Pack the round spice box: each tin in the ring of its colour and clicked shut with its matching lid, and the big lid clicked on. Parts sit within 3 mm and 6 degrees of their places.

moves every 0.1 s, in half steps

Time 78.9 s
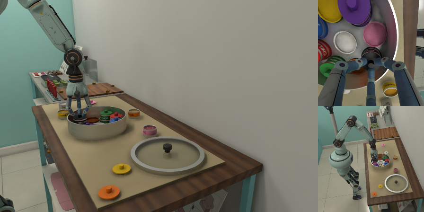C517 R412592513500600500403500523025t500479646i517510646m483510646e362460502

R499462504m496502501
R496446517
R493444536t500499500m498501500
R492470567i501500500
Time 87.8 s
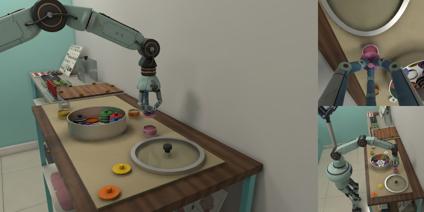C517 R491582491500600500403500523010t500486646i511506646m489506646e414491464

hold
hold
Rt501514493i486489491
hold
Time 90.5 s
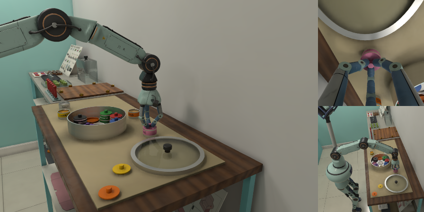C517 R492596491500600500403500523010t500487646i511507646m489506646e417498465

R500508500500510500500
R498490499500522500500
R493462500500530500500
R483434501500536500500
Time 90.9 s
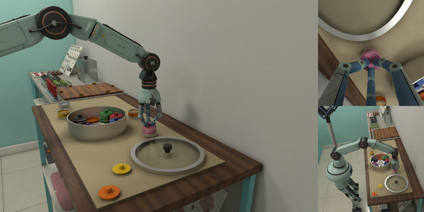C517 R492592491500600500407500536010t500487646i511507646m489507646e416495464

R460430502500536500500
R437438504502536501500
R425452505502536501500
R416462507499536502500
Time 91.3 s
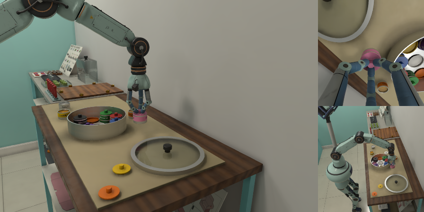C517 R480579492501600501420500560010t500487646i511507646m489507646e406478463

R414476508499536502500
R412486507501536503500
R410494505501536503500
R410498505501536503500t500512494m515490491
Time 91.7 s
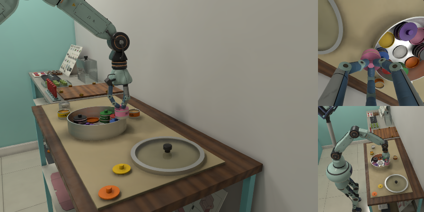C517 R461576493501600500439500579010t500487646i511507646m489507646e394464463

R409500507501536503500
R409500507499536502500
R409500507499536502500
R407500506501536503500
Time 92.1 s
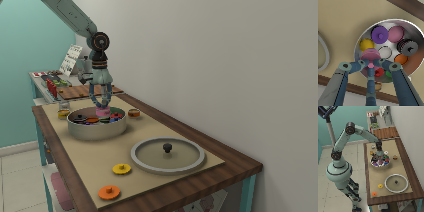C517 R441576495501600500462501593010t500487646i511507646m489506646e383456462

R407500506502536501500
R412498507502534501500
R422498506501532503500
R437500504499526502500
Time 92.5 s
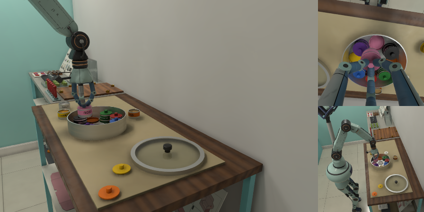C517 R422575496501600500487500599010t500486646i511507646m489506646e373449461

R455500504499518502500
R470500502501510503500
R486500500
hold
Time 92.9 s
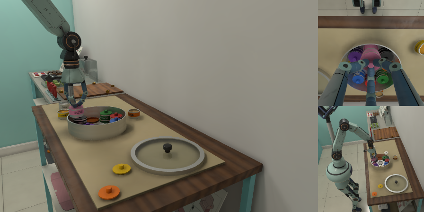C517 R415576496500600500497500600010t500486646i511507646m489506646e369448461

hold
Ri484489490
R500500500
hold
